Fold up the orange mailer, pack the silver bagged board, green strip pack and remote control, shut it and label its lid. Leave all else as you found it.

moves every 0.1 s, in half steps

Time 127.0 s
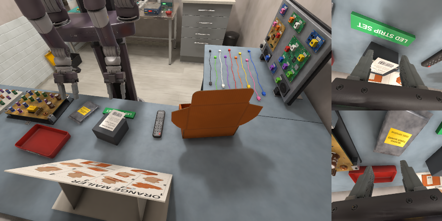C549 R371639397499586449600500498055e377521415 L433638394500586449600499498055e434519425

B485466497
B488471497
B491478498
B493484499
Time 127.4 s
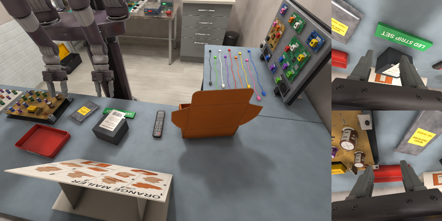C549 R356639401499586449600500497055e363521418 L418638397499586449600499497055e419519428

B496491500
hold
hold
hold
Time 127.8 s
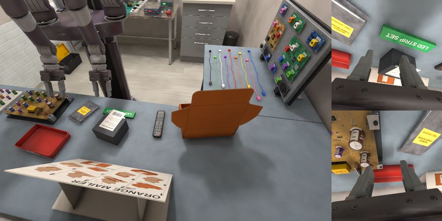C549 R354639401498586449600500497055e360521419 L416638398499586449600499497055e417519429

hold
hold
hold
hold
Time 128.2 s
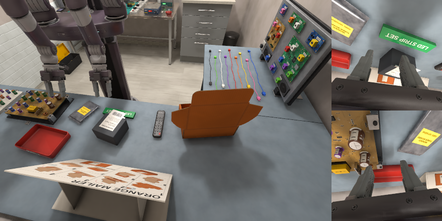C549 R354639401498586449600500497055e360521419 L416638398499586449600499497055e417519429

hold
R508496488502470508500 L490496508500508504500
R517492475501440516500 L477494515502516508500
R517490469501430520500 L475494519508516504500
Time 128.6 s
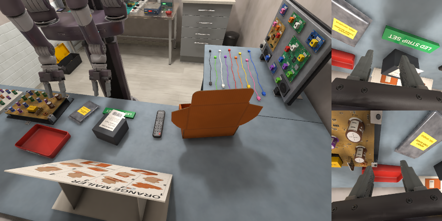C549 R356638398505586450598506519055e357520418 L414637399494586450600502492055e418519429

R517492469503428524500 L475496519512516498500
R517494471507430528500 L477496517514516494500
R515494472511430534500 L479496519516514493500
R515492474513432534500 L479496519516514495500
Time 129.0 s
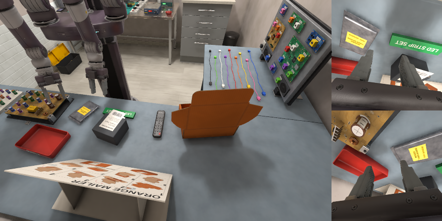C549 R360638392511591459571522567055e353515418 L409637403492591460598500481055e415515431

R515492472513430532500 L479496519514516494500
R515496472513428530500 L481498519514516494500
R513500474515428529500 L479500517516514493500
R513504476515428525500 L481504517516514493500
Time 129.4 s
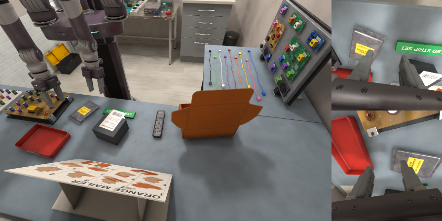C549 R363637385507596475520524595055e354514418 L404637407493596472595498469055e411513432

R513506476515426523500 L481508519514516494500
R513508476515424519500 L481508517514516494500
R513510476518426515500 L481510519514514494500
R513514476518426513500 L483512519514514494500
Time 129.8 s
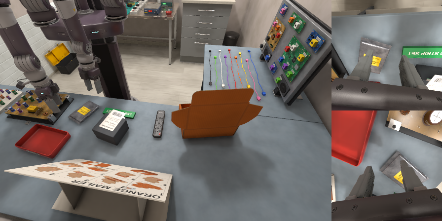C549 R366639380503599490463510592055e356519414 L400639411495598483591498458055e407514432

R511514476516424511500 L483512517514516494500
R513514476514424502500 L483512517514516494500
R515514478512430496500 L483512515512514496500
R508508486506456496500 L490508512508508498500
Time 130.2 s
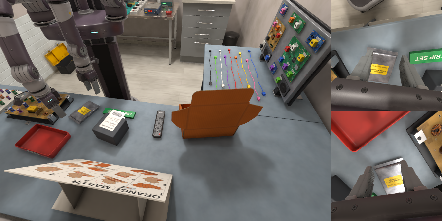C549 R369643374502600503419500559055e357528411 L397642414497600494585499448055e404517432

R502502496 L496502506
hold
hold
R504528504 L504528502
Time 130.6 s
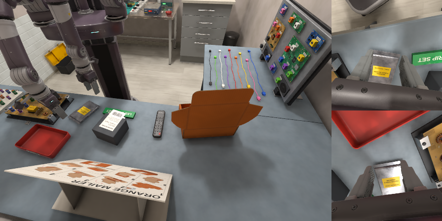C549 R369643373503600504415500553055e357529410 L396642414498600495585500447055e403517432

R506560506500502500500 L506558502500502500500e504560492
R504574506 L504572500
R502568506 L502568500
R502554504 L500554502
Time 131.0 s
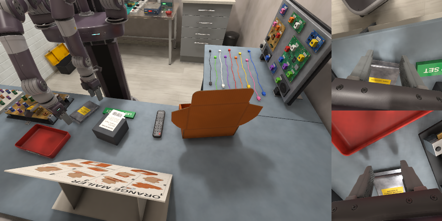C549 R370658374503600505416500554055e358541409 L397657414498600496584500446055e403531430

R502542506 L500540502
R504520510 L496520496
R508506512 L494506492
R508500512 L494500492
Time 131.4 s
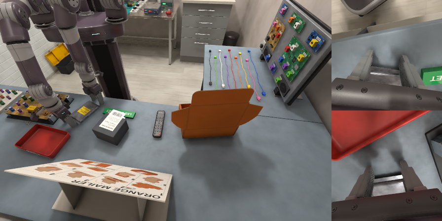C549 R370664376503600504416500554055e359546409 L396663413498600496584500446055e403537429

R508498510 L494498492
R504498506
R502498504
hold
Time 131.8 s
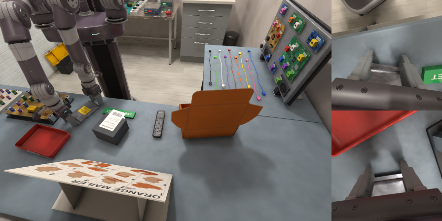C549 R371664377503600504416500554055e359546409 L395663412498600496584500446055e402537428

hold
R502496506 L496496496
R504492508 L496492494
R504478508 L496476494
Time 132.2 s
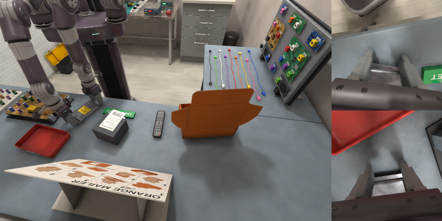C549 R371663377502600504416500553055e360545409 L395662412498600497585500447055e402537428

R502458508 L494456492
R502434508 L494432492
R502418508 L496414492496502502500
R506410510502504498500 L500408492
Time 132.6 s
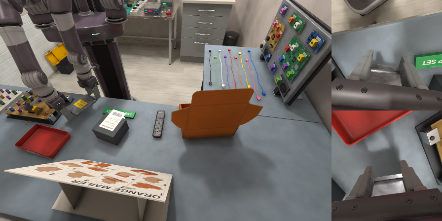C549 R371648377502600503416500554055e359533411 L396647412498600496584500446055e403525431

R510418514502508498500 L508414494498506502500
R519446523504518498500 L530442491498518502500
R529478533504530498500 L554474490498532502500
R535494537504536498500 L564492488498536502500
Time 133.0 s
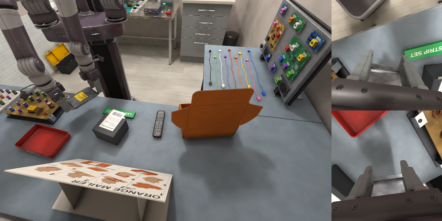C549 R375639381503600502425501566056e360522415 L405638412497600497575500434055e411514434

R539498537504538498500 L566494486498538502500
R541498539502538498500 L566494486496538502500
R543498541502538498500 L564496488496538502500
R545498541502538498500 L562496486496538502500
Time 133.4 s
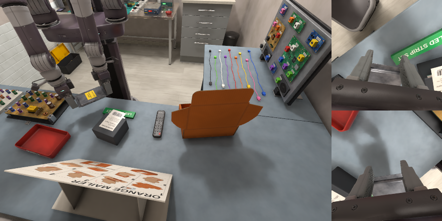C549 R383639388504600501446501584056e365520418 L420638410496600498554501416055e423514433

R547498542502538498500 L560496486496538502500
R549498542502538496500 L559496484498538502500
R551496542502538496500 L557498484498538500500
R553496542502538496500 L552498486496538500500
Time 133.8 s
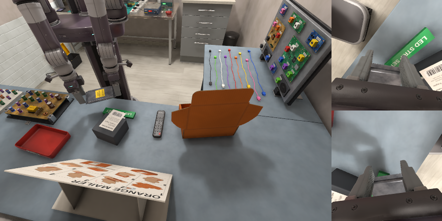C549 R391639396504600500472501596055e372519423 L435637407496600499528501404055e434515433

R551496538502534496500 L546498487496534502500
R535496523502522496500 L526498493498522502500
R518494509 L504498498
hold
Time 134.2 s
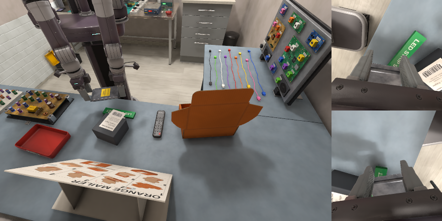C549 R396639401504600500484500599055e377518426 L441637406496600500516500401055e439516433

hold
hold
hold
hold
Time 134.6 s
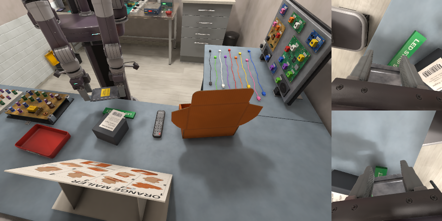C549 R396639401504600500484500599055e377518426 L441637406496600500516500401055e439516433

B500501500
B501503500
B501504499
B502505499
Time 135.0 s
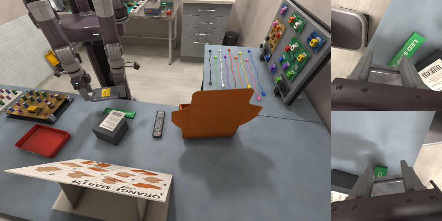C549 R397639400504600500484500599055e377518426 L442637405496600500516500401055e440516433

B502507499
B502508499
B502508499
R508496500 B503509499
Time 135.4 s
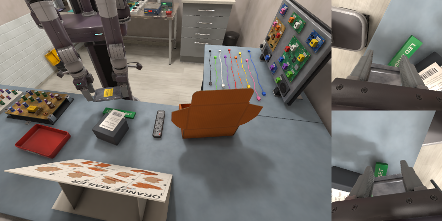C549 R401639400504600500485500599055e381518426 L445637405496600500515500401055e443516433

B503510499
B503510499
B503510499
B503510499
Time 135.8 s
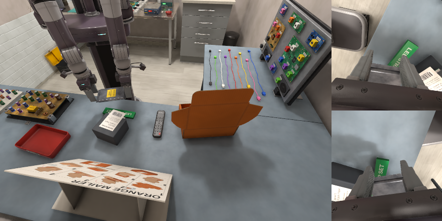C549 R405639399504600500485500599055e385518425 L449637404496600500515500401055e447516432

B503509499
B502509499
B502508499
B502507499
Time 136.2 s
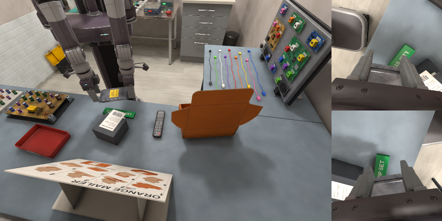C549 R408639399504600500485500599055e389518424 L453637403496600500515500401055e451516431

B502507500
B502506500
B501504499
B501502499
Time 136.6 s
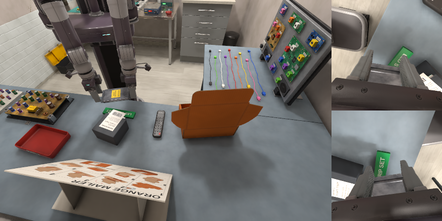C549 R411639398504600500486500599055e391518424 L455638403496600500515500401055e453516431

hold
B500501500
B500502500
B501503500
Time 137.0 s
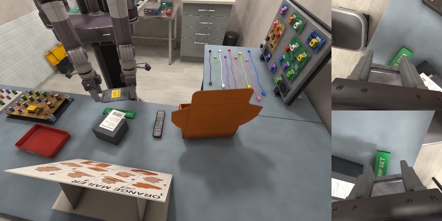C549 R411639398504600500486500599055e392518424 L455637403496600500515500401055e454516430

B501504500
B502505500
B502507499
B502508499
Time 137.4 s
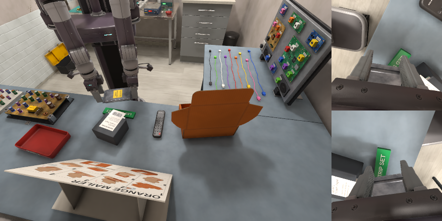C549 R413639398504600500486500599055e394518423 L458637402496600500514500401055e456516430

B502508499
B503509499
B503510499
B503510499
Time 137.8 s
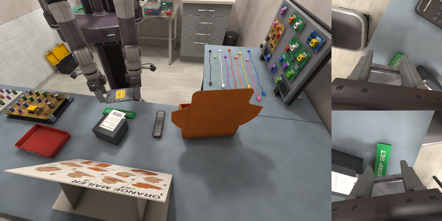C549 R417639397504600500486500599055e398518423 L462637401496600500514500401055e460516429

B503510499
B503510499
B503509499
B502508499
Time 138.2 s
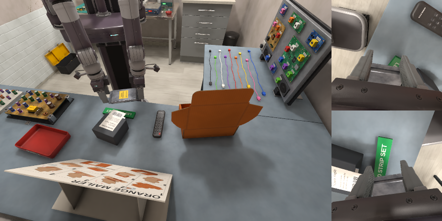C549 R421639396504600500486500599055e402518422 L466637400496600500514500401055e464516428

B502508499
B502508499
B502507499
B502505499
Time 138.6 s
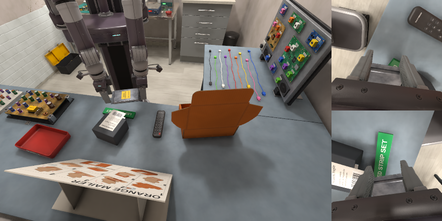C549 R424639396504600500487500599055e405518422 L469637400496600500514500401055e467516428

B501503500
B501502500
hold
B500501500
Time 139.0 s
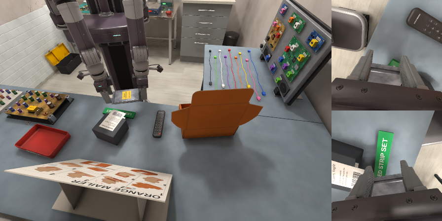C549 R425639395504600500487500599055e406518421 L470637399496600500514500401055e468516427

B500502500
B501503500
B501504499
B501506499
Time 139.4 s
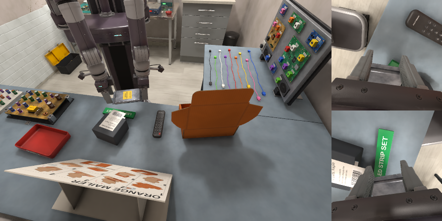C549 R426639395504600500487500599055e407518421 L471637399496600500513500401055e470516427

B502507499
B503508499
B503509499
B502509499
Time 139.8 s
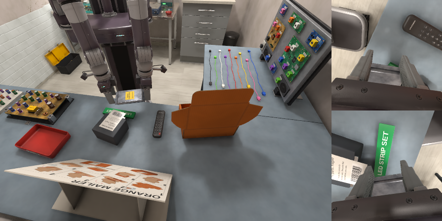C549 R430639395504600500487500599055e410518421 L474637398496600500513500401055e473516426

B502509499
B503510499
B503510499
B503510499
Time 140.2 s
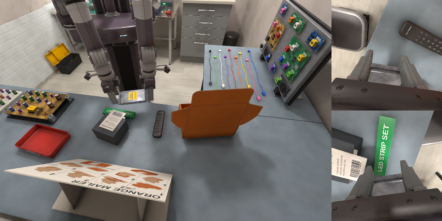C549 R434639394504600500487500599055e414518420 L478637398496600500513500401055e477516425

B503509499
B503509499
B502508499
B502507499
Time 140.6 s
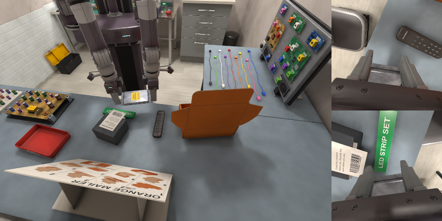C549 R437639393504600500488500599055e418518419 L482637397496600500512500401055e481516425

B502506500
B502505500
B501504499
hold
